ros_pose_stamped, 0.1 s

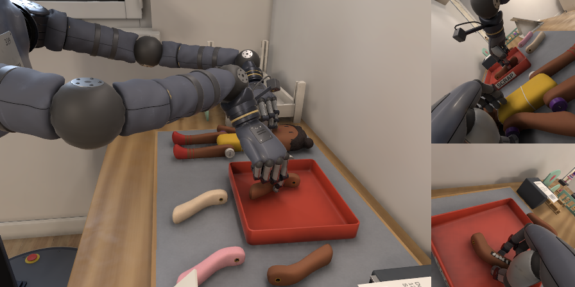R 678 -131 816, 8 6 -99, 57 -82 0, 8, tips 18 31 124, 18 62 126, 7 45 63, -10 43 56, -22 41 51. L 676 113 822, 8 -36 -93, -13 92 -37, 55, tips 15 -12 124, 22 -81 125, 4 -82 125, -12 -82 121, -27 -85 109. Base. Camera 551 -733 1217, 2 89 -46, 100 -1 2
right_pose: {position: {x: 0.6783, y: -0.1309, z: 0.8155}, orientation: {x: -0.954, y: -0.297, z: -0.048, w: 0.017}}
right_gripper: {position: 0.0081}
right_thumb: {thumb_x: 0.0180, thumb_y: 0.0306, thumb_z: 0.1243}
right_index: {index_x: 0.0181, index_y: 0.0622, index_z: 0.1263}
right_middle: {middle_x: 0.0067, middle_y: 0.0452, middle_z: 0.0628}
right_ring: {ring_x: -0.0097, ring_y: 0.0427, ring_z: 0.0563}
right_little: {little_x: -0.0219, little_y: 0.0414, little_z: 0.0510}
left_pose: {position: {x: 0.6760, y: 0.1132, z: 0.8216}, orientation: {x: -0.073, y: 0.979, z: -0.188, w: 0.029}}
left_gripper: {position: 0.0547}
left_thumb: {thumb_x: 0.0149, thumb_y: -0.0117, thumb_z: 0.1240}
left_index: {index_x: 0.0216, index_y: -0.0810, index_z: 0.1248}
left_middle: {middle_x: 0.0041, middle_y: -0.0818, middle_z: 0.1254}
left_ring: {ring_x: -0.0118, ring_y: -0.0821, ring_z: 0.1214}
left_little: {little_x: -0.0273, little_y: -0.0847, little_z: 0.1090}
base: {forward: 0.0000, left: 0.0000, turn_left: 0.000}

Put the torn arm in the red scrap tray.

right_pose: {position: {x: 0.6791, y: -0.1309, z: 0.8148}, orientation: {x: -0.954, y: -0.297, z: -0.048, w: 0.017}}
right_gripper: {position: 0.0121}
right_thumb: {thumb_x: 0.0180, thumb_y: 0.0271, thumb_z: 0.1238}
right_index: {index_x: 0.0181, index_y: 0.0657, index_z: 0.1258}
right_middle: {middle_x: 0.0067, middle_y: 0.0453, middle_z: 0.0628}
right_ring: {ring_x: -0.0099, ring_y: 0.0422, ring_z: 0.0565}
right_little: {little_x: -0.0215, little_y: 0.0414, little_z: 0.0510}
left_pose: {position: {x: 0.6760, y: 0.1146, z: 0.8154}, orientation: {x: -0.073, y: 0.981, z: -0.180, w: 0.026}}
left_gripper: {position: 0.0527}
left_thumb: {thumb_x: 0.0150, thumb_y: -0.0118, thumb_z: 0.1239}
left_index: {index_x: 0.0206, index_y: -0.0790, index_z: 0.1249}
left_middle: {middle_x: 0.0040, middle_y: -0.0808, middle_z: 0.1262}
left_ring: {ring_x: -0.0128, ring_y: -0.0821, ring_z: 0.1214}
left_little: {little_x: -0.0275, little_y: -0.0846, little_z: 0.1097}
base: {forward: 0.0000, left: 0.0000, turn_left: 0.001}
